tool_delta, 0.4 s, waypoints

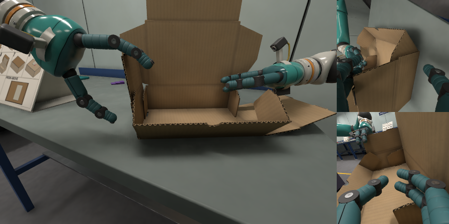R 148 64 335, -98 18 1, 4 18 98, 11, tips 0 -16 146, 12 15 147, -12 10 145. L -77 56 244, 80 60 5, -60 80 -4, 105, tips 0 61 147, 12 -61 148, -12 -62 148. Base. Head 4 22. Camera 152, 0 38 93, 100 0 0

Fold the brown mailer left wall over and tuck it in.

R484501504501501506503t500500500i500500500m500507502 L573503507480501500475t500488499i500516499m500515499 B500500500 E500499
